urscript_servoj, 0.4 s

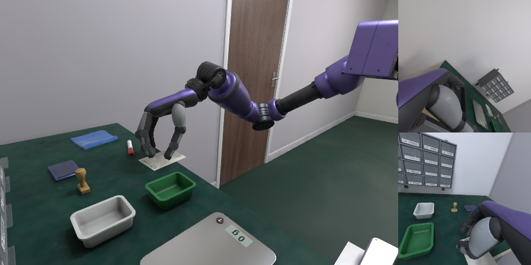R joints 11 50 18 112 42 -76 49, 752 -722 65, 34 26 -90, 79 -60 13, 30, tips 26 54 218, 37 110 219, 7 110 219, -22 111 213, -48 115 191. L joints 8 15 -13 140 34 -57 83, 636 69 182, 23 -97 -11, -96 -25 11, 168, tips 26 18 216, 37 -182 218, 7 -183 219, -22 -184 213, -49 -181 180. Torso joints 415. Camera 1084 -145 389, -62 -70 -36, -76 65 2
servoj([0.1875, 0.8814, 0.3172, 1.9521, 0.7292, -1.3239, 0.8475]) # right
rq_move(210) # right
set_thumb([0.026, 0.054, 0.218]) # right
set_index([0.037, 0.110, 0.219]) # right
set_middle([0.007, 0.110, 0.219]) # right
set_ring([-0.022, 0.111, 0.213]) # right
set_little([-0.048, 0.115, 0.191]) # right
servoj([0.1383, 0.2650, -0.2219, 2.4391, 0.5990, -0.9897, 1.4572]) # left
rq_move(0) # left
set_thumb([0.026, 0.018, 0.216]) # left
set_index([0.037, -0.182, 0.218]) # left
set_middle([0.007, -0.183, 0.219]) # left
set_ring([-0.022, -0.184, 0.213]) # left
set_little([-0.049, -0.181, 0.180]) # left
set_torso([0.415])

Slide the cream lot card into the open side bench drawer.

servoj([0.0100, 0.7801, 0.4535, 2.1219, 0.5532, -1.2504, 0.7972]) # right
rq_move(221) # right
set_thumb([0.026, 0.060, 0.217]) # right
set_index([0.037, 0.107, 0.219]) # right
set_middle([0.007, 0.107, 0.219]) # right
set_ring([-0.022, 0.108, 0.213]) # right
set_little([-0.048, 0.111, 0.191]) # right
servoj([0.1378, 0.2652, -0.2221, 2.4366, 0.6002, -0.9876, 1.4559]) # left
